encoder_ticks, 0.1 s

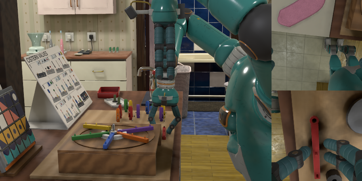R joints 145 82 -116 143 99 -66 83, 343 -199 32, 4 -1 -100, 100 -1 4, 19, tips 0 -18 146, 12 19 147, -12 18 147. L joints 169 94 -97 108 -48 116 -35, 345 296 324, 0 0 -100, 0 -100 0, 126, tips 0 75 145, 12 -74 147, -12 -74 147. Torso joints 392. Base. Camera 353 1223 466, 6 -98 -20, -100 -6 -2
3699,2980,724,3673,3171,1300,2989,19,0,-18,146,12,19,147,-12,18,147,3966,3117,947,3277,1501,3369,1649,126,0,75,145,12,-74,147,-12,-74,147,392,0,0,2048

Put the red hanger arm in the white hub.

3693,2978,722,3675,3162,1305,2993,9,0,-12,146,12,13,147,-12,13,147,3966,3117,947,3277,1501,3369,1649,126,0,75,145,12,-74,147,-12,-74,147,392,0,0,2048
